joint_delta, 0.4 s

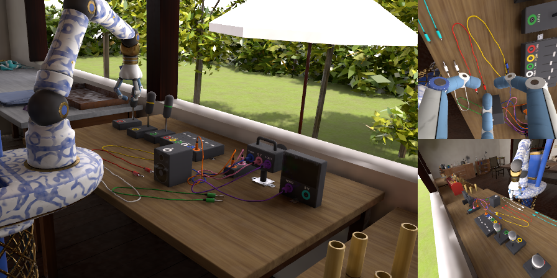R joints -31 27 -4 89 2 64 67, 496 231 1001, 1 0 -100, 76 -65 1, 27, tips 0 -22 132, 18 11 133, -19 11 132. Torso joints 514. Base. Camera -415 -1159 1376, 67 68 -31, 72 -69 5

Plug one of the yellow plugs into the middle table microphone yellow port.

R505518500499502485495498t500502499i497499499m502499499
